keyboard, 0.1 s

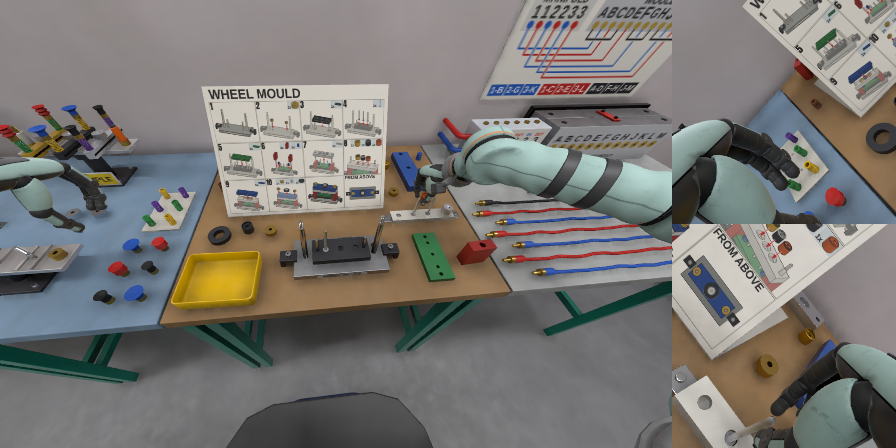R 217 378 408, 0 100 0, -26 0 96, 6, tips 13 26 105, 13 53 105, 5 37 62. L -363 249 223, 0 100 0, 10 0 -100, 30, tips 13 -18 105, 20 -60 105, 6 -61 106. Base. Head -6 39. Camera 1303, 2 77 64, 100 -2 0

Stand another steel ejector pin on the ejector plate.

R> f4
